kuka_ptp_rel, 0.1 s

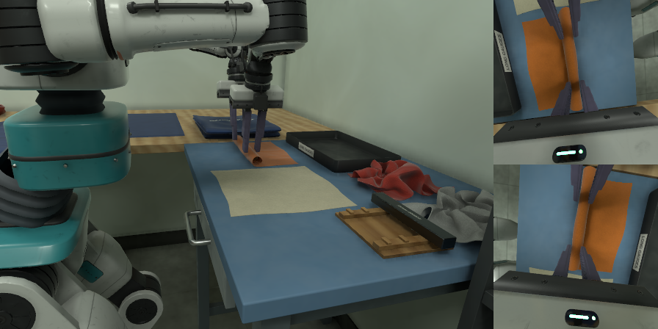R joints 95 4 -97 82 -82 73 -10, 446 95 859, 1 20 -98, 100 -5 0, 22. L joints 108 54 -114 104 -73 70 -48, 453 223 859, -1 -21 -98, -100 5 0, 23. Torso joints 289. Base. Camera 163 -715 1087, 30 90 -31, 95 -31 3

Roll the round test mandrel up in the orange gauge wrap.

R: PTP_REL {A1 -0.15, A2 -0.14, A3 0.06, A4 -1.05, A5 0.13, A6 0.16, A7 -0.92}
L: PTP_REL {A1 -0.29, A2 -0.57, A3 0.22, A4 -1.12, A5 0.24, A6 0.14, A7 -0.54}
